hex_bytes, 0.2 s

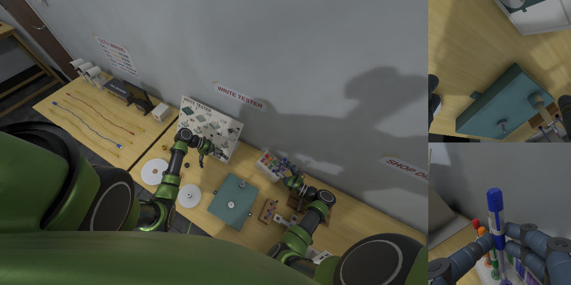R 357 795 322, -19 30 93, 98 0 19, 8, tips 0 -13 146, 12 12 147, -12 12 147. L -3 832 357, 35 90 -25, 94 -31 16, 126, tips 0 75 145, 12 -74 147, -12 -74 147. Base. Camera 977, 0 87 50, 100 0 0

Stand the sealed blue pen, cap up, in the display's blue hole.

774802827800800800FFF800800800800800800800800800800800800800800800000800800800800800800800800800800800800
